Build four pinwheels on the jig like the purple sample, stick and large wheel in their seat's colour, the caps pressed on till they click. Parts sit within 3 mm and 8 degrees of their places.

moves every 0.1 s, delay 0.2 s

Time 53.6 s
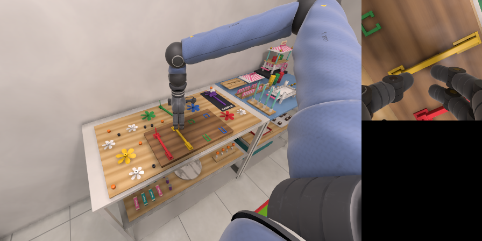C542 R496638395500600500507500400021t500477677i515521678m485521678e597517379 E472541

R493497508500453500500e493493500
R493497508500453500500e493492500
R493497509500454500500e492492500
R494498509500454500500e492492500
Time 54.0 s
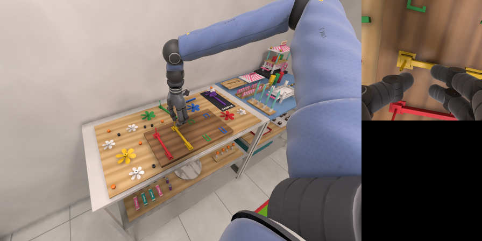C542 R493636399500600500569500428021t500477677i515521678m485521678e593513379 E472541

R494497508500454500500e492491499
R493497508500455501500e492492499
R494498507500460500500e494495500
R495498506500467500500e500509504
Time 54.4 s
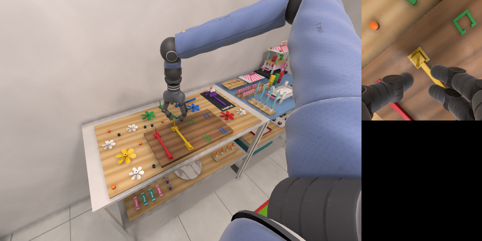C542 R491635403500600500599500486021t500477677i515521678m485521678e589509379 E472541

R497499503500481500500e504513504
hold
hold
hold
